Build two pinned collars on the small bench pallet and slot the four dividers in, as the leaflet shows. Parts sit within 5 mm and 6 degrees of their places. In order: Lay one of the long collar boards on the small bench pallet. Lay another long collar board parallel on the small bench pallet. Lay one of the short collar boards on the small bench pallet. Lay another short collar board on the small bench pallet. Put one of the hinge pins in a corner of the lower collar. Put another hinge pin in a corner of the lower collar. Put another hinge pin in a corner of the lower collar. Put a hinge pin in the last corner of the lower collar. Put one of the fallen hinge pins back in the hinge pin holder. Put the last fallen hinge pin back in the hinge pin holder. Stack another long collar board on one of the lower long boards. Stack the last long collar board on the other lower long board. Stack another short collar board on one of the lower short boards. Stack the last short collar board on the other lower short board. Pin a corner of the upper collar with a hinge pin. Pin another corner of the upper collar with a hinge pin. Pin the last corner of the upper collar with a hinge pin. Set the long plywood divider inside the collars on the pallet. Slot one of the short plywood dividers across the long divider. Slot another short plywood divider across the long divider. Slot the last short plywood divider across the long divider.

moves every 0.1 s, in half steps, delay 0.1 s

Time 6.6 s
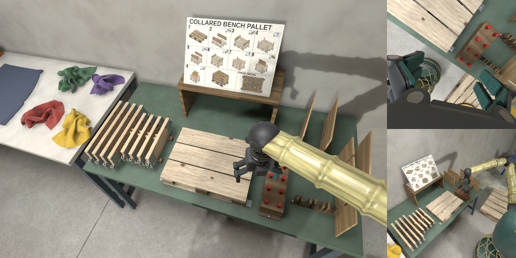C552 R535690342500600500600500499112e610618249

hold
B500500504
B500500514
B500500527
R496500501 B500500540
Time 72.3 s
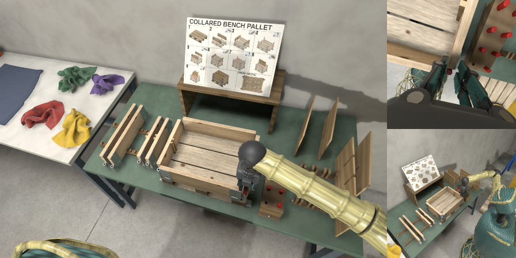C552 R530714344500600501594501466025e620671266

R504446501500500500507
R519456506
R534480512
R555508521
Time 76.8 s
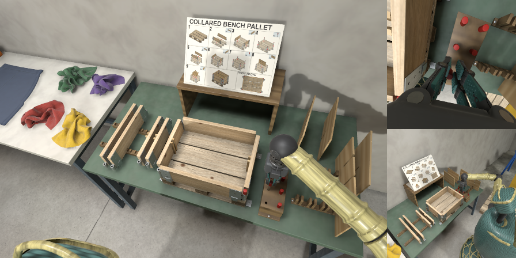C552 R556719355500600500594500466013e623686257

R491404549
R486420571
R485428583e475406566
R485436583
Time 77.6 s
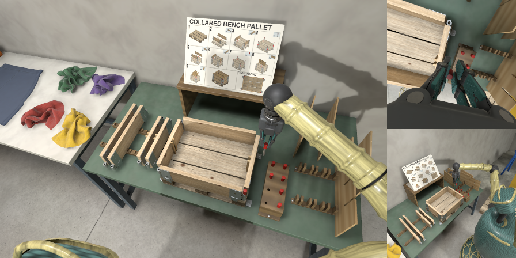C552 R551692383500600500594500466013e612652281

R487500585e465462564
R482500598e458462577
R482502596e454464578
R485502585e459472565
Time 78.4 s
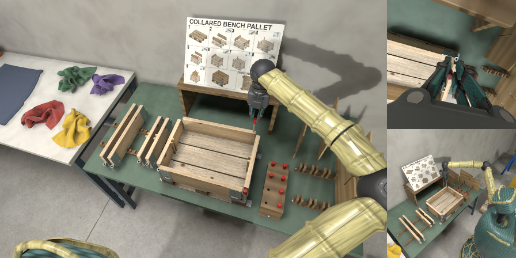C552 R546694412500600500594500466013e598641304

R500502500
hold
hold
hold
R509500496
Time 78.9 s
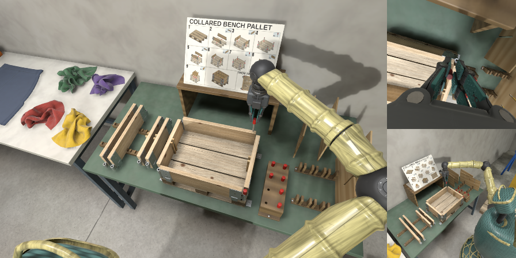C552 R547694413500600500594500466013e598641304

R522502493
R530510492
R528520494502500500500
R515530495
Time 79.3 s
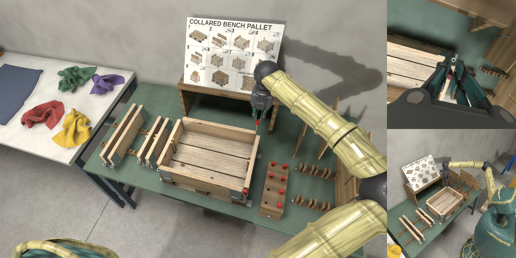C552 R552696411500600500594501466013e601643301

R505536497e511520498
R498532500e505516503
R498526500e504512501
R500520498
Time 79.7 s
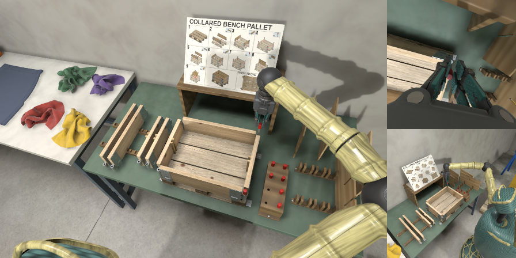C552 R553703411500600501594501466013e602646301

R500518498
R498522500
R496526499
R498526500
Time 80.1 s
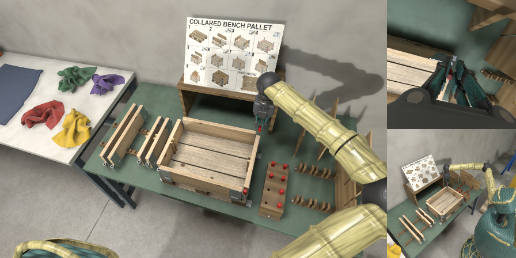C552 R553709411500600501594501466013e603648301

R498524500
R498522500
R498520500
R498514500
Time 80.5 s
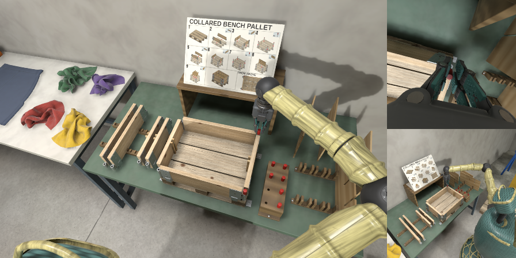C552 R553713411500600501594501466013e603649301

R500510500
hold
hold
hold
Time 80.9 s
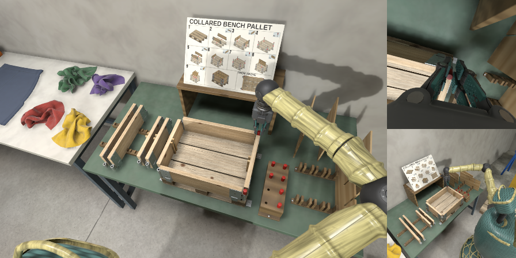C552 R553715411499600501594501466013e603649301

R498498500500500500511
hold
hold
hold
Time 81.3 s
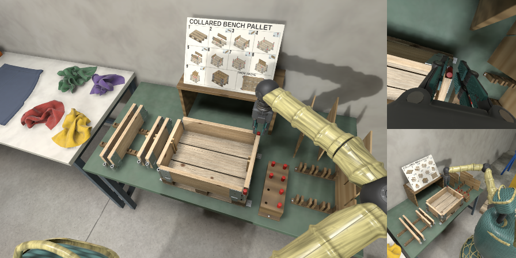C552 R553715411499600501594501466025e603649301

hold
hold
R498488500e502504500
R498474498
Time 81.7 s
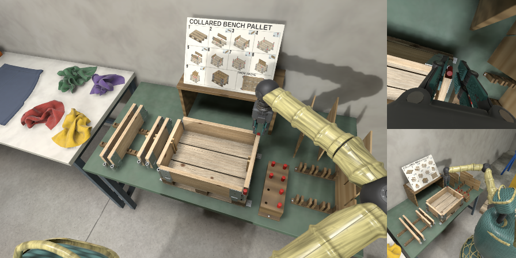C552 R553715411499600501594501466024e603650301

R499456496
R500442492500500500508
R503452476
R506474456
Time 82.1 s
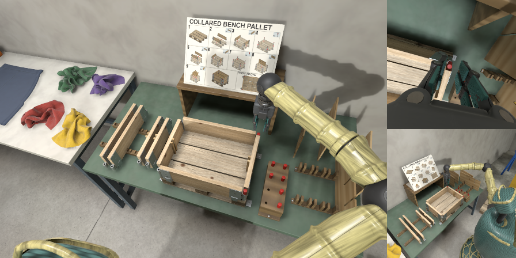C552 R553705409499600501594501466032e604647298

R513502435e532528448
R514520419e541546435
R517532407498500500500e543554428
R517536405e541562425
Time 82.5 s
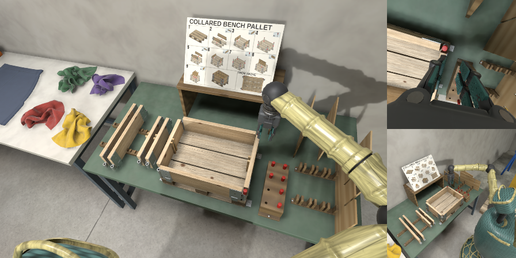C552 R557708392500600501594501466033e612656285

R516542409e539572425
R515548413
R513548425498500500500
R509544441
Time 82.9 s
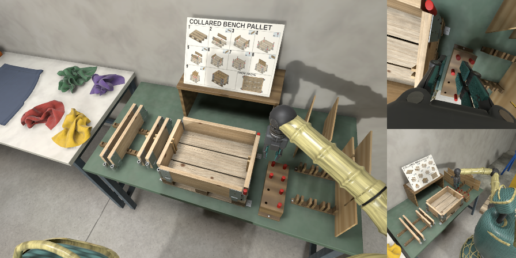C552 R560718374500600501594501466033e619671269

R507536461
R504528474
R501518488
R499510496
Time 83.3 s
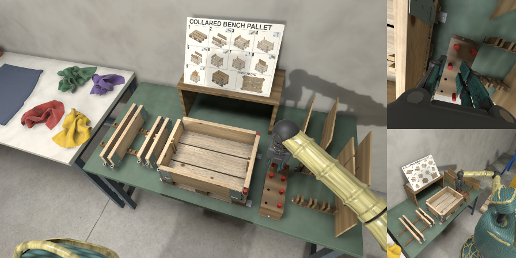C552 R561724368500600501594500466033e621678264

hold
hold
hold
hold
R498508502500500500495
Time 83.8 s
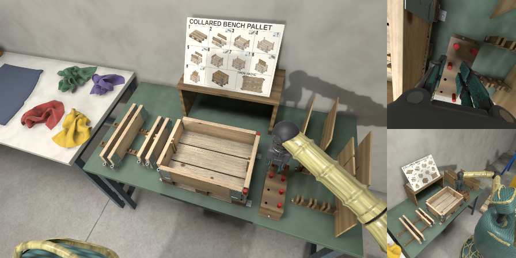C552 R562725368500600500594500466033e621678264

R498520502
R498534500
R500540500
R500536500
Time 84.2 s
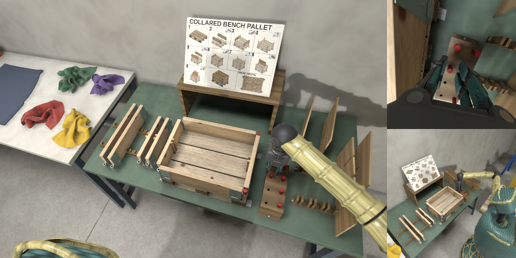C552 R561731368500600500594500466028e621680264

R498528500
R498516500
R498508500
hold
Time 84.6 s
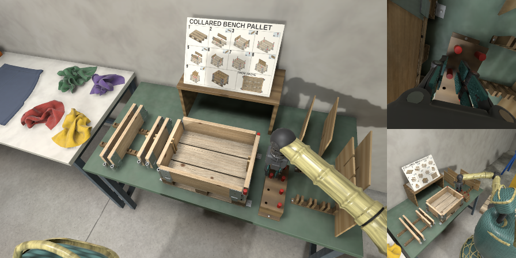C552 R561735368500600500594500466028e621680264

hold
R500500500500500500472
hold
hold
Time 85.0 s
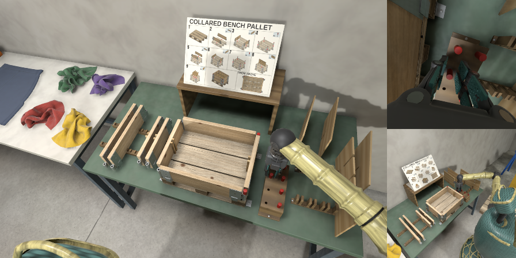C552 R561736368500600500594500466014e621681264

R498498500
hold
hold
R498486500
R498468500
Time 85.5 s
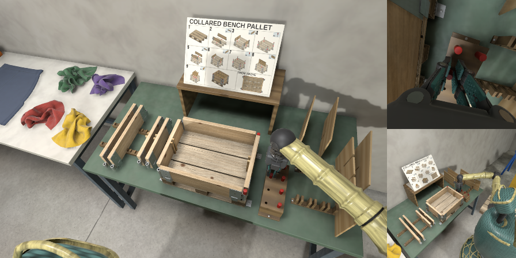C552 R561735368500600500594500466013e621680264

R498440500
R498414500
R495396505
R487390511
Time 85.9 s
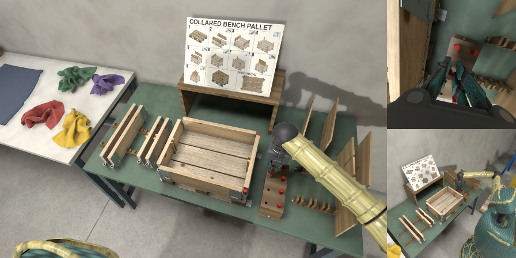C552 R561721368500600501594501466013e621676265

R470394522
R456402531e476424550
R441418544
R430436554
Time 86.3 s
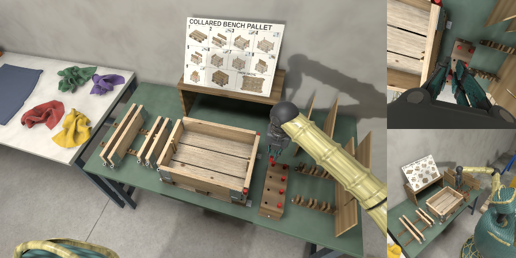C552 R554699374500600500594500466013e616660275

R420462564
R411482568e447424582
R408496572e444438586
R409500570e442448585
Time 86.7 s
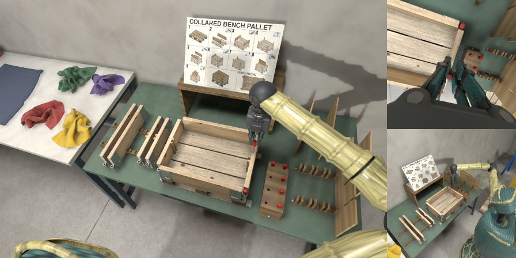C552 R537692387500600499594499466013e604642292

R410502570e438452584
R410500570e434458584
R408500572e430464583
R410500570e427468580
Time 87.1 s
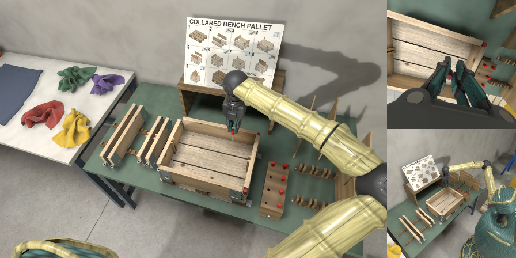C552 R517692402500600499594499466013e590633310

R410500570e425474579
R410500570e423480577
R410502572e419484576
R410502572e416488573
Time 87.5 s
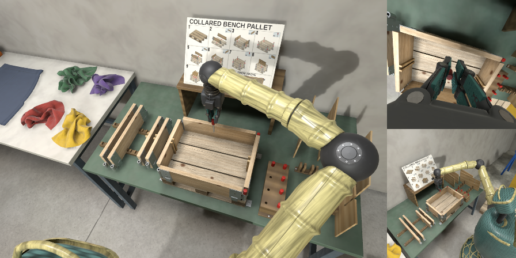C552 R495692419500600499594500466013e572627327

R410500570e414494571
R413500569e413498567
R422502563e419500558
R432504555e429506550
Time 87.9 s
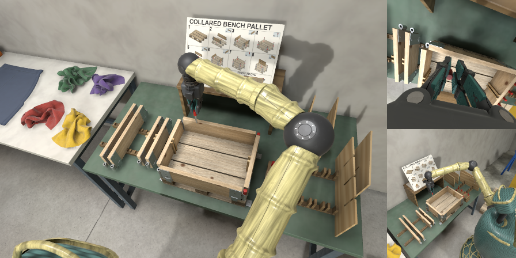C552 R478692432500600499594500466013e553627342

R450504540e449508536
R469508528
R486506515
R495506505
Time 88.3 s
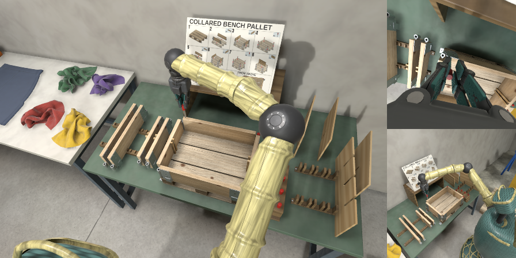C552 R469693440500600500594500466013e545628347

hold
hold
hold
hold
R500500500
